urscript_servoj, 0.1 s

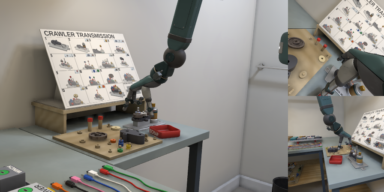R joints 7 59 108 -27 4, 609 -51 78, 5 3 -100, 98 -18 5, 72, tips 15 -12 123, 15 105 124, 7 44 74. Torso joints 852. Base. Camera 125 1036 336, 39 -91 -17, -92 -40 5
servoj([0.1235, 1.0316, 1.8817, -0.4646, 0.0660])
rq_move(64)
set_thumb([0.015, -0.012, 0.123])
set_index([0.015, 0.105, 0.124])
set_middle([0.007, 0.044, 0.074])
set_torso([0.852])
set_base([0.000, 0.000, 0.0000])

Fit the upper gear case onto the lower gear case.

servoj([0.0658, 1.0193, 1.9361, -0.5081, 0.1734])
rq_move(65)
set_index([0.016, 0.106, 0.124])
set_base([0.000, 0.000, -0.0001])
